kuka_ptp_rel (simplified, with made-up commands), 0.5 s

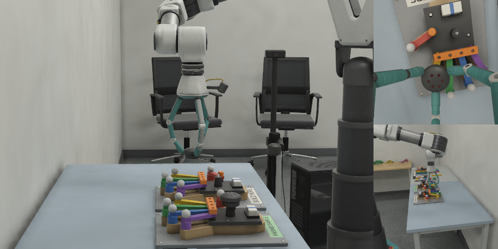R joints 66 52 -88 91 -106 73 -142, 492 -244 129, 0 0 -100, 100 6 0, 41, tips 0 -28 198, 23 13 199, -23 13 199. Torso joints 531. Base. Camera 1692 800 458, -74 -66 -16, -66 75 0

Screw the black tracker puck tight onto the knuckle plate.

PTP_REL {A1 0.76, A2 -6.81, A3 -2.28, A4 0.38, A5 -1.79, A6 0.06, A7 -3.87}
GRIP(26.2)
